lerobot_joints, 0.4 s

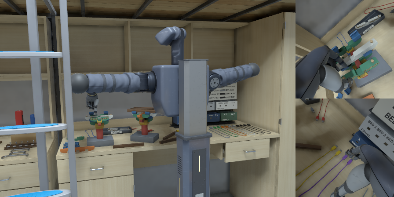R joints 15 101 -35 128 89 -36 23, 383 -326 156, -18 20 -96, 96 26 -12, 96, tips 15 -12 123, 21 106 124, 4 106 125, -13 107 122, -28 104 102. L joints 84 110 -85 132 79 -52 19, 373 414 222, 0 0 -100, -99 13 0, 16, tips 15 -25 124, 15 -69 126, 7 -44 74, -10 -40 66, -22 -39 60. Torso joints 677. Base. Camera -1149 638 478, 93 -35 -11, -36 -93 -2
{"right_j1.pos": 15.3, "right_j2.pos": 100.8, "right_j3.pos": -35.3, "right_j4.pos": 128.0, "right_j5.pos": 88.6, "right_j6.pos": -35.5, "right_j7.pos": 22.7, "right_grip.pos": 100, "right_thumb_x.pos": 14.9, "right_thumb_y.pos": -12.1, "right_thumb_z.pos": 123.1, "right_index_x.pos": 21.1, "right_index_y.pos": 105.7, "right_index_z.pos": 124.2, "right_middle_x.pos": 3.9, "right_middle_y.pos": 106.3, "right_middle_z.pos": 125.3, "right_ring_x.pos": -12.6, "right_ring_y.pos": 106.7, "right_ring_z.pos": 121.6, "right_little_x.pos": -28.2, "right_little_y.pos": 104.4, "right_little_z.pos": 102.2, "left_j1.pos": 83.9, "left_j2.pos": 109.9, "left_j3.pos": -85.5, "left_j4.pos": 132.2, "left_j5.pos": 79.4, "left_j6.pos": -52.2, "left_j7.pos": 18.9, "left_grip.pos": 17, "left_thumb_x.pos": 14.8, "left_thumb_y.pos": -25.0, "left_thumb_z.pos": 124.5, "left_index_x.pos": 14.9, "left_index_y.pos": -68.7, "left_index_z.pos": 125.9, "left_middle_x.pos": 6.6, "left_middle_y.pos": -43.5, "left_middle_z.pos": 74.0, "left_ring_x.pos": -10.0, "left_ring_y.pos": -40.3, "left_ring_z.pos": 66.3, "left_little_x.pos": -21.6, "left_little_y.pos": -39.1, "left_little_z.pos": 59.7, "t1.pos": 676.8, "forward.pos": 0.0, "left.pos": 0.0, "turn_left.pos": 0.0}

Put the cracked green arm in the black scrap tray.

{"right_j1.pos": 15.3, "right_j2.pos": 100.8, "right_j3.pos": -35.3, "right_j4.pos": 128.0, "right_j5.pos": 88.6, "right_j6.pos": -35.5, "right_j7.pos": 22.7, "right_grip.pos": 100, "right_thumb_x.pos": 14.9, "right_thumb_y.pos": -12.0, "right_thumb_z.pos": 123.1, "right_index_x.pos": 21.1, "right_index_y.pos": 105.6, "right_index_z.pos": 124.3, "right_middle_x.pos": 3.9, "right_middle_y.pos": 106.3, "right_middle_z.pos": 125.3, "right_ring_x.pos": -12.6, "right_ring_y.pos": 106.7, "right_ring_z.pos": 121.6, "right_little_x.pos": -28.2, "right_little_y.pos": 104.3, "right_little_z.pos": 102.2, "left_j1.pos": 81.6, "left_j2.pos": 109.5, "left_j3.pos": -89.1, "left_j4.pos": 132.2, "left_j5.pos": 74.8, "left_j6.pos": -47.7, "left_j7.pos": 20.8, "left_grip.pos": 8, "left_thumb_x.pos": 14.8, "left_thumb_y.pos": -30.0, "left_thumb_z.pos": 124.5, "left_index_x.pos": 14.9, "left_index_y.pos": -61.7, "left_index_z.pos": 125.9, "left_middle_x.pos": 6.6, "left_middle_y.pos": -43.6, "left_middle_z.pos": 74.2, "left_ring_x.pos": -10.0, "left_ring_y.pos": -40.5, "left_ring_z.pos": 66.3, "left_little_x.pos": -21.3, "left_little_y.pos": -39.1, "left_little_z.pos": 59.8, "t1.pos": 676.8, "forward.pos": 0.0, "left.pos": 0.0, "turn_left.pos": 0.0}
